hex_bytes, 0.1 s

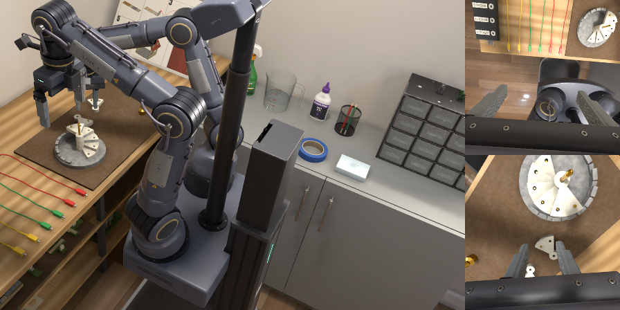R -324 1004 1301, 0 100 -1, -93 0 -36, 42. L -286 737 932, 0 100 0, 43 0 90, 110. Base. Camera 1983, 10 66 75, 99 -14 0

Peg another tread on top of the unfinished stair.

7087A288A7FF8038609E7800800800800800800000800800800
